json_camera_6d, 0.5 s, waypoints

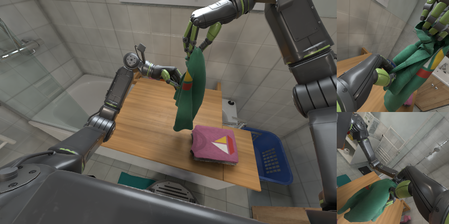R 74 -184 366, -31 60 74, -95 -10 -31, 0, tips 17 37 125, 22 53 127, 3 51 126, -12 47 121, -28 49 109. L 50 -106 501, 59 81 -6, -76 53 -37, 0, tips 15 -47 121, 18 -59 126, 3 -54 124, -12 -51 122, -27 -53 110. Base. Head 12 52. Camera 1373, 0 -61 -79
{"right": {"position": [0.074, -0.184, 0.366], "rotation": [0.113, 0.793, -0.599, -0.945, -0.100, -0.310], "gripper": 0.000, "thumb": [0.017, 0.037, 0.125], "index": [0.022, 0.053, 0.127], "middle": [0.003, 0.051, 0.126], "ring": [-0.012, 0.047, 0.121], "little": [-0.028, 0.049, 0.109]}, "left": {"position": [0.050, -0.106, 0.501], "rotation": [0.266, -0.264, -0.927, -0.764, 0.529, -0.370], "gripper": 0.000, "thumb": [0.015, -0.047, 0.121], "index": [0.018, -0.059, 0.126], "middle": [0.003, -0.054, 0.124], "ring": [-0.012, -0.051, 0.122], "little": [-0.027, -0.053, 0.110]}, "base": [0.000, 0.000, 0.000], "head": [0.211, 0.907]}

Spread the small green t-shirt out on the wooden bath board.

{"right": {"position": [0.074, -0.183, 0.366], "rotation": [-0.085, 0.794, -0.602, -0.946, -0.255, -0.202], "gripper": 0.000, "thumb": [0.020, 0.077, 0.103], "index": [0.018, 0.027, 0.114], "middle": [0.005, 0.040, 0.119], "ring": [-0.012, 0.047, 0.122], "little": [-0.028, 0.049, 0.109]}, "left": {"position": [0.001, -0.138, 0.500], "rotation": [0.335, -0.113, -0.935, -0.741, 0.582, -0.335], "gripper": 0.000, "thumb": [0.020, -0.073, 0.106], "index": [0.019, -0.036, 0.116], "middle": [0.004, -0.045, 0.120], "ring": [-0.012, -0.050, 0.122], "little": [-0.027, -0.051, 0.110]}, "base": [0.000, 0.000, 0.000], "head": [0.211, 0.907]}
